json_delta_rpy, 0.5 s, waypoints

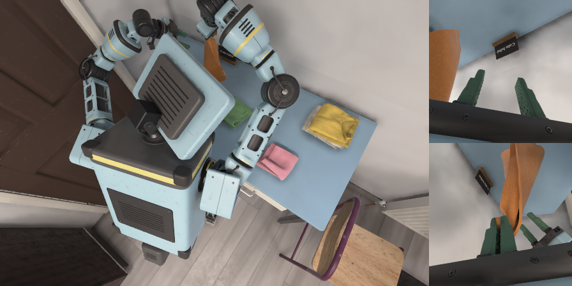R 573 -59 1207, 46 25 -85, -81 51 -29, 3. L 635 107 1088, 51 -45 -73, 83 48 28, 50. Base. Camera -52 -324 1746, 34 21 -92, 30 -95 -10

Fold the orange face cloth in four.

{"right": {"position": {"x": 0.0, "y": 0.0, "z": 0.1}, "rotation": {"roll": 0.0, "pitch": 0.0, "yaw": -0.1}, "grip": 0.04}}
